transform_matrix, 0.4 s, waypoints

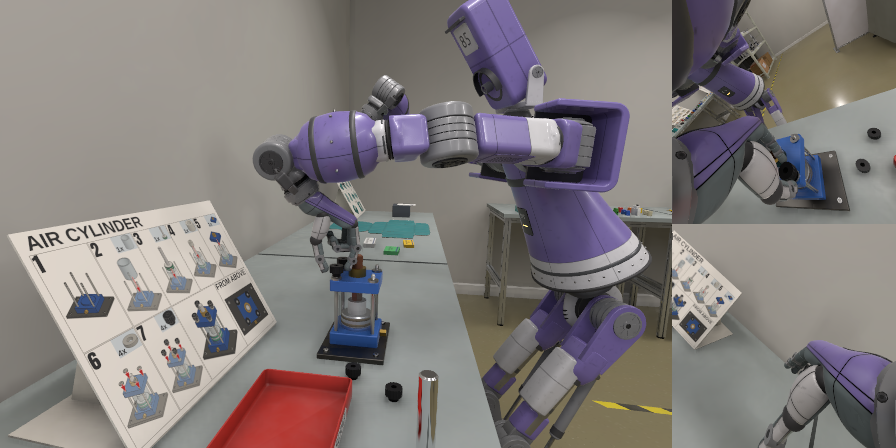R 496 -81 339, 0 0 -100, 100 0 0, 96, tips 15 -12 123, 21 106 124, 4 106 125, -13 107 122. L 520 312 162, 0 -1 -100, 96 26 0, 16, tips 15 -25 124, 15 -69 125, 7 -43 74, -10 -40 66. Base. Camera 505 1025 350, 2 -99 -16, -100 -2 0
right matrix: -0.001 1.000 0.001 0.496 1.000 0.001 0.000 -0.081 0.000 0.001 -1.000 0.339; gripper: 0.096; thumb: 0.015 -0.012 0.123; index: 0.021 0.106 0.124; middle: 0.004 0.106 0.125; ring: -0.013 0.107 0.122
left matrix: -0.264 0.964 0.002 0.520 0.964 0.264 -0.009 0.312 -0.010 -0.001 -1.000 0.162; gripper: 0.016; thumb: 0.015 -0.025 0.124; index: 0.015 -0.069 0.125; middle: 0.007 -0.043 0.074; ring: -0.010 -0.040 0.066
base: 0.000 0.000 0.000

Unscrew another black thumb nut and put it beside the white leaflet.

right matrix: 0.000 1.000 0.001 0.496 1.000 0.000 0.000 -0.081 0.000 0.001 -1.000 0.338
left matrix: -0.268 0.963 0.002 0.521 0.963 0.268 -0.003 0.313 -0.004 0.001 -1.000 0.161; gripper: 0.010; thumb: 0.015 -0.029 0.124; index: 0.015 -0.065 0.125; ring: -0.010 -0.041 0.066
